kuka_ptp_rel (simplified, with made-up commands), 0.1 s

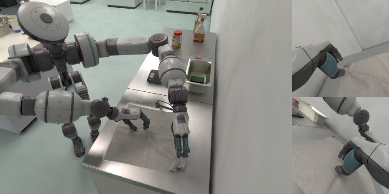R joints 142 16 -111 100 67 -19 42, 727 269 30, 13 31 -94, 40 85 34, 35, tips 22 30 153, 30 86 155, 6 86 155. L joints -38 124 68 83 96 -21 5, 973 346 76, 38 -16 -91, -84 35 -42, 36, tips 21 -30 153, 30 -86 154, 6 -86 155. Torso joints 279. Camera 1319 -7 805, -67 36 -66, 47 88 0

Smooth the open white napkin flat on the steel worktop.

R: PTP_REL {A1 0.01, A2 0.01, A3 0.04, A4 0.05, A5 -0.08, A6 -0.06, A7 0.08}
R: GRIP(47.0)
L: PTP_REL {A1 -1.27, A2 1.09, A3 1.44, A4 -1.24, A5 2.90, A6 -0.28, A7 -3.84}
L: GRIP(36.5)
